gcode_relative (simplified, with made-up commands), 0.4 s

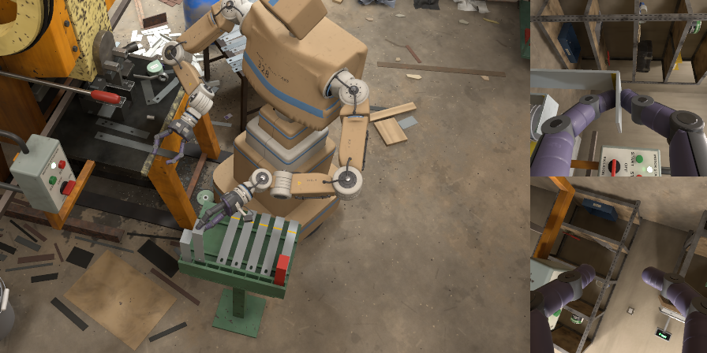R 533 -117 107, 90 12 -42, -28 90 -34, 42, tips 0 -30 146, 0 29 146. L 669 260 260, 99 -5 -10, 10 3 99, 0, tips 0 7 144, 0 -6 145. Base. Camera 1111 885 1655, -42 -37 -83, -71 70 5

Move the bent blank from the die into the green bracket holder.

T2 G91 G1 X-0.2 Y-0.1 Z-17.4 A0.0 B0.0 C0.0 S0.4
